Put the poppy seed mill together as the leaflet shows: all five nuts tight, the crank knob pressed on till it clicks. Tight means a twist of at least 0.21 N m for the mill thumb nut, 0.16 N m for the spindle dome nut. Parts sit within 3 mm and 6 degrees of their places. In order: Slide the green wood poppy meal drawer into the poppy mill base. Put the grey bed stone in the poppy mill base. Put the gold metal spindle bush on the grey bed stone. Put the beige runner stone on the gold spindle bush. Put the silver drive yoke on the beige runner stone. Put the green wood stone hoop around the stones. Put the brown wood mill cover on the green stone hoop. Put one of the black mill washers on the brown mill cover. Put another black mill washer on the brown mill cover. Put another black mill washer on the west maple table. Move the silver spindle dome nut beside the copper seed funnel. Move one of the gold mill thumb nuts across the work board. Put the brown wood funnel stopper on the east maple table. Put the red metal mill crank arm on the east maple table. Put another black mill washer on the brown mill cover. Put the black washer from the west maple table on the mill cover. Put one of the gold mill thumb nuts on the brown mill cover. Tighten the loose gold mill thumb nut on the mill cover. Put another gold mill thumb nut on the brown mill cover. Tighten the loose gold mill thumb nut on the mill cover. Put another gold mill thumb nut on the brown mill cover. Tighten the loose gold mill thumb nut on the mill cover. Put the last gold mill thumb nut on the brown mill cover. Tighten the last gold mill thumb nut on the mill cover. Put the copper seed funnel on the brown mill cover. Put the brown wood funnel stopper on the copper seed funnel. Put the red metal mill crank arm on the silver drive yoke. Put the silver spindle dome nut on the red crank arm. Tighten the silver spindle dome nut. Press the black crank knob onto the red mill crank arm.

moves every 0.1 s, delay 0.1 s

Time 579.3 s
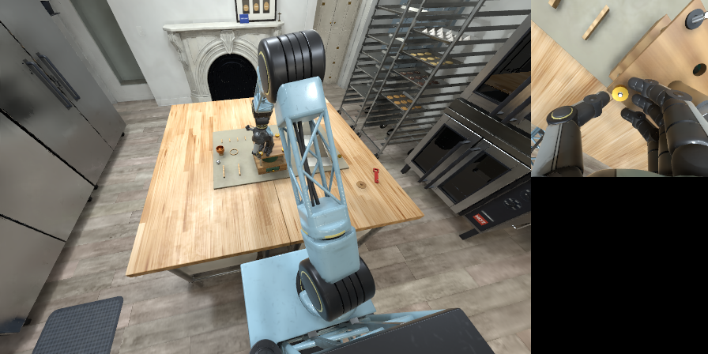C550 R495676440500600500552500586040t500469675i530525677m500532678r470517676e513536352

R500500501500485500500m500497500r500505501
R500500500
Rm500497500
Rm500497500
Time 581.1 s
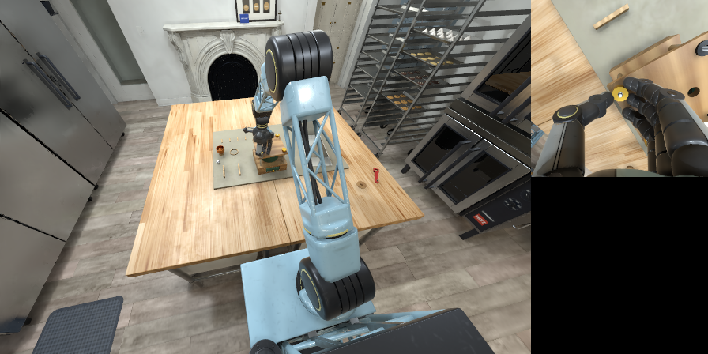C550 R495676441500600500531500595020t500479676i530514678m500522678r470516678e515536353

R500500500500504500500t500498500i500495500r500496500
R500500499500509500500i500495500r500496500
R500500499500513500500r500496500
R500500498500516500500r500495500
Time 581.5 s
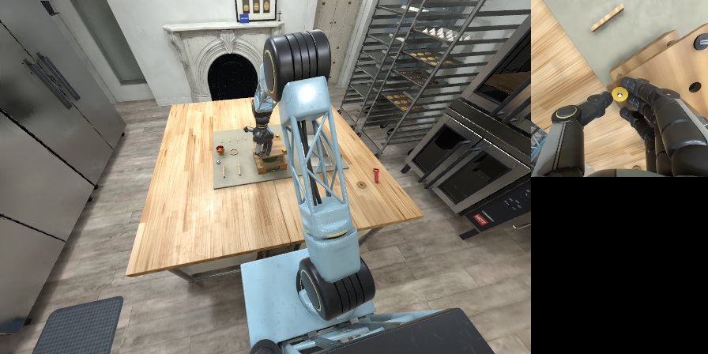C550 R495676441500600500540500592022t500477676i530509679m500522678r470511678e514536353

R499500498500516500500t500501500i500499499r500501500
R500500498500514500500t500511496i500494497m500494498r500496498
R500500499500510500500t500521491i500489495m500488496r500491495
R501500499500506500500t500528487i500485493m500483494r500487494
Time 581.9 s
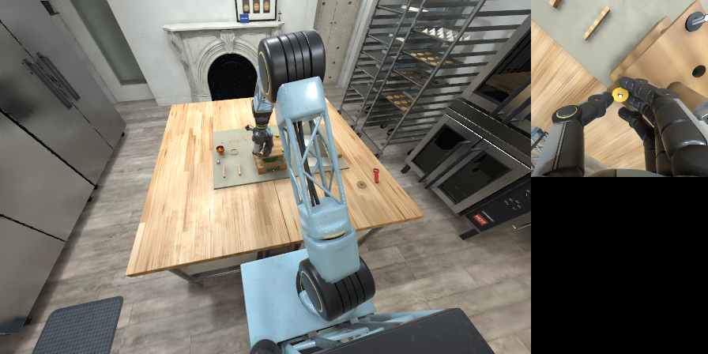C550 R495676440500600500559500581020t500479675i530507678m500522678r470508677e512536352

R501499500t500523489i500488494m500484494r500492496
Rt500523489i500489495m500482494r500496498
Rt500524488m500481493r500498499
hold
Rt500523489r500499500
hold
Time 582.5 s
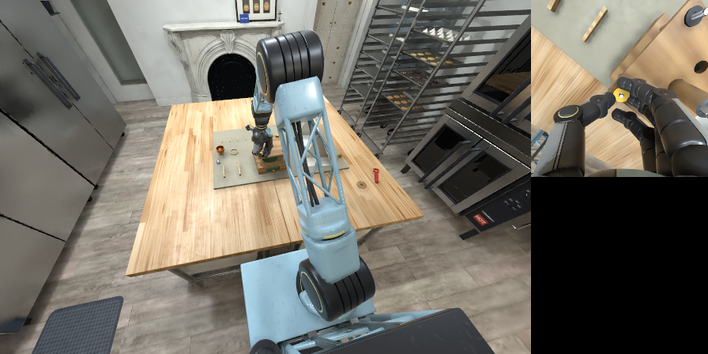C550 R495677440500600500561500579017t500482674i530504676m500522678r470497672e511536352

hold
R501499501500505500500
R501499501500512500500
R500499500500520500500
R500499500500525500500i500492497m500481493
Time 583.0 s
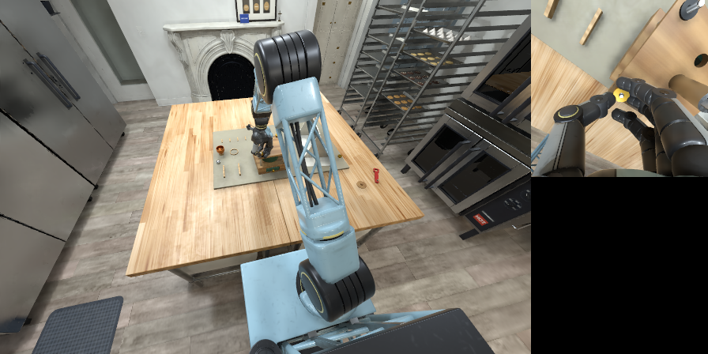C550 R494677440500600500570500571017t500482674i530503676m500522678r470497672e510536351

R500499500500528500500
R501498500500528500500
R501498500500523500500i500496498m500479492
R502499500501517500500
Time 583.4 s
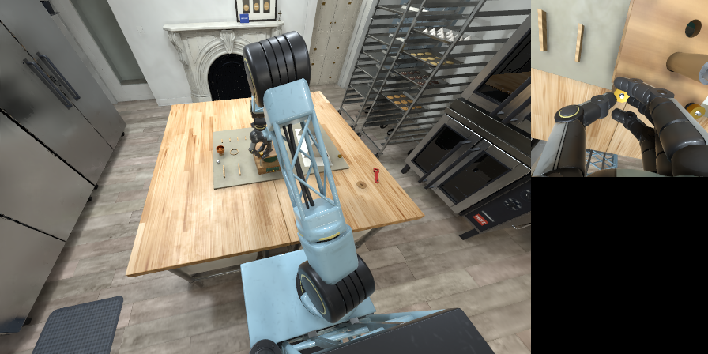C550 R493677439500600499592500540016t500483674i530499675m500522678r470497672e505536350

R502498500501510500500
Ri500500499m500478492
R503498501500502500500
hold
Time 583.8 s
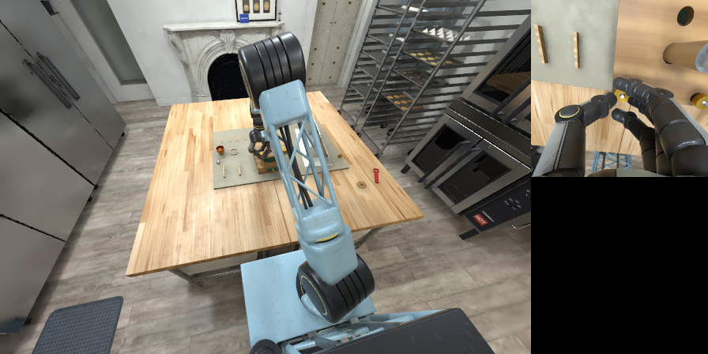C550 R493677439500600500596500530016t500484673i530498675m500523678r470497672e503537349

Ri500501500m500476491
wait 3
Rt500511495m500487496
Rt500499500i500500499m500499500
Ri500501500m500501500r500501500
hold
Rt500500499i500503500r500502500
Rm500501499r500502500
